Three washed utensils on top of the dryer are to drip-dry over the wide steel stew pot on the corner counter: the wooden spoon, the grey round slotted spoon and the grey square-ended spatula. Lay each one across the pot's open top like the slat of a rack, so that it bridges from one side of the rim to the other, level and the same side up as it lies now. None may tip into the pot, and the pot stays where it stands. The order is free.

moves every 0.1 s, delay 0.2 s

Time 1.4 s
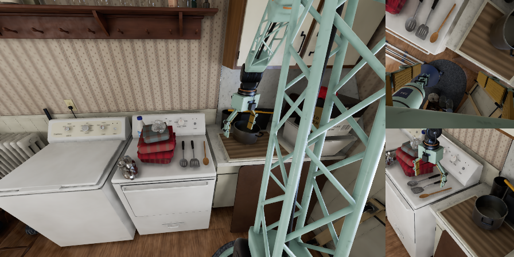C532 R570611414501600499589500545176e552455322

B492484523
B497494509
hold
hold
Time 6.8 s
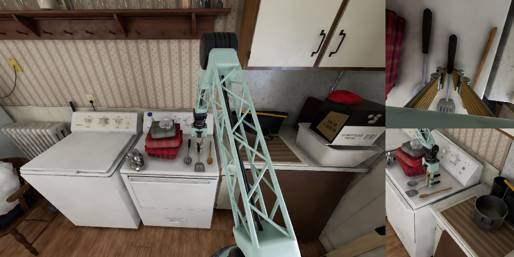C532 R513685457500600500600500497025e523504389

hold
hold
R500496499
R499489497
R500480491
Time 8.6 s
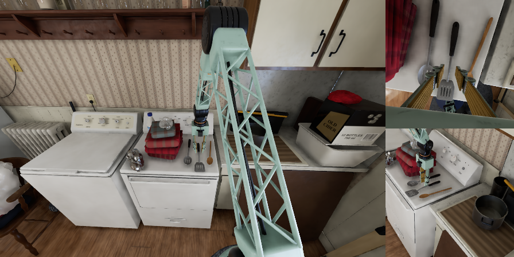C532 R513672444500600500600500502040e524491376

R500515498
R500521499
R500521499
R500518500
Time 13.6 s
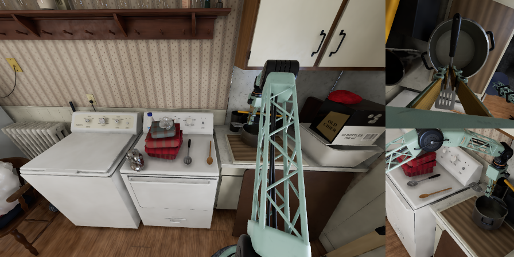C532 R633642504499600499506499400008e593530398

R522501512501506499500
R515501509
R509501506
R505501503
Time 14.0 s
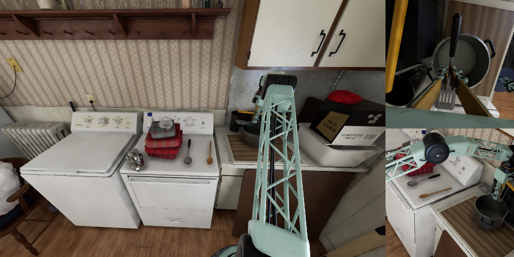C532 R643642509499600499496499400008e599543401

R503500502
hold
hold
hold
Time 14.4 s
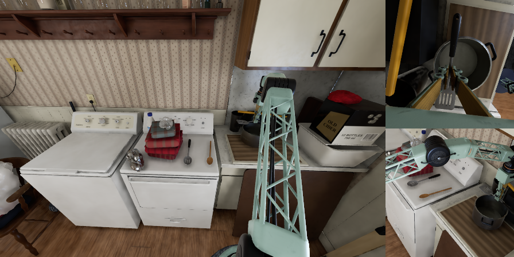C532 R644642510500600500496500400008e599544402

hold
R501506501
R501513501
R502517502
R501515501
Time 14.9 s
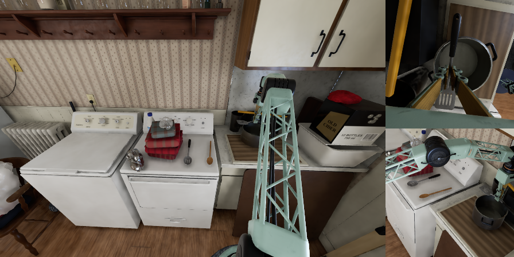C532 R645645511500600500496500400008e600546403

R501511501
R500508500
R500504500
R500502500500500500522
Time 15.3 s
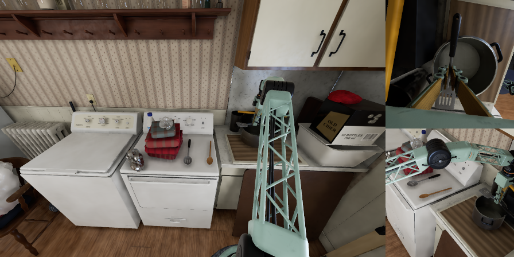C532 R645650511500600500496500400008e600548403

hold
hold
hold
hold
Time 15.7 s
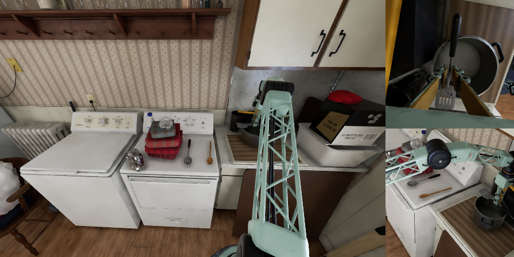C532 R645651511500600500496500400030e600548404

hold
R500491500
R499482500
R490477495501499500500
R480480490500497500500
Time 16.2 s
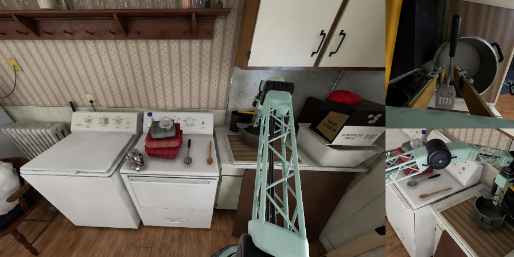C532 R645649511500600500496500400030e600547403

R469486484500491500500
R461494481499484500500
R458498478499481500500
R458498479499481500500
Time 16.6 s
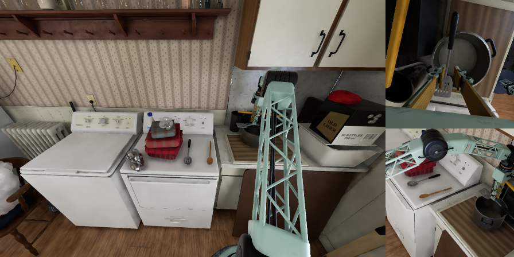C532 R635642506500600501506501400030e592529397

R458499479499481500500
R458499479499481501500
R459499479499481501500
R459499479499481501510
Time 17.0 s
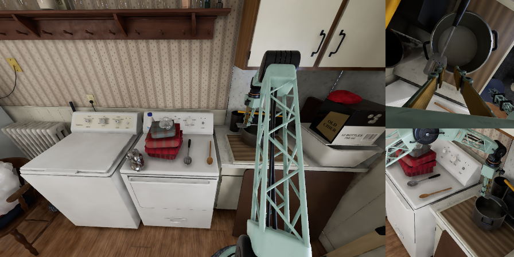C532 R617642497501600501534501406030e581513390

R458500479498481501500
R459501480498481501500
R459505480498481501500
R458507479499481501500
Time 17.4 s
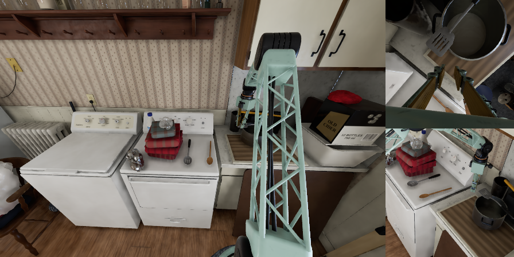C532 R599642488501600501560500420040e571502384

R458510479499481501500
R459512479498481501500
R459516480498481501500
R458520479499481501500
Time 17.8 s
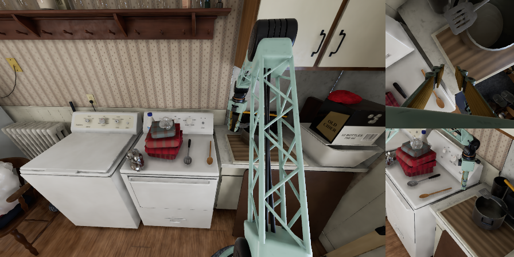C532 R581645479501600501581500441040e562495380

R458523479499481501500
R458527479499481501500
R459530479499482501500
R460529479499484501500
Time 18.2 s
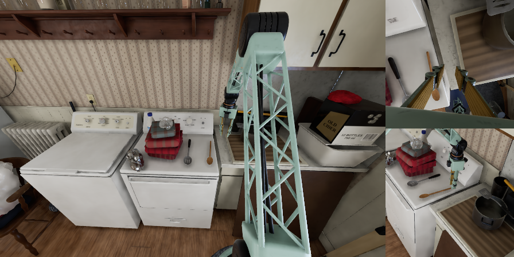C532 R563654470501600501594499467040e552493380

R463526481499490501500
R469522484
R476517487
R481513490
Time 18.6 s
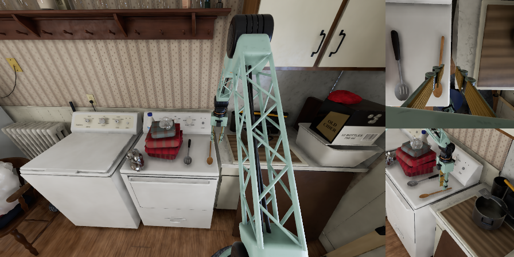C532 R546667461501600500599499485040e543495382

R486510493
R491506496
R496503498
R498501499
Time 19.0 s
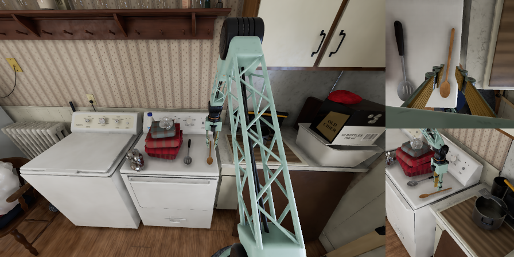C532 R539672457501600500599499485040e539496383

R499501499
hold
R500500500
hold
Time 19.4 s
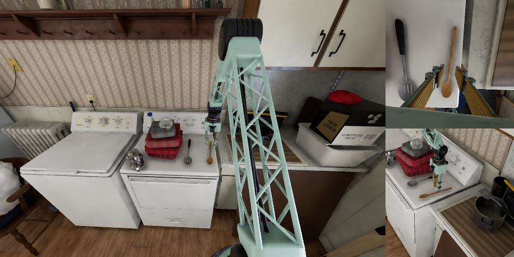C532 R538673457500600500599500485040e539496383

R500501500
R500508500
R501515500
R501520500
R501522499
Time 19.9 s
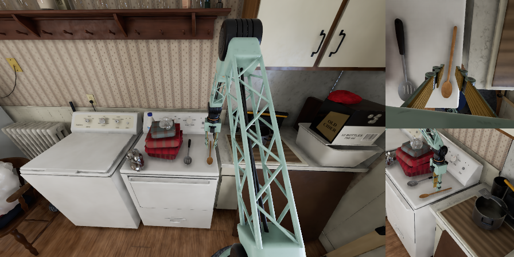C532 R538675457500600500599500485040e539498385

R500518499
R500514500501499500490
R500508500
R500505500
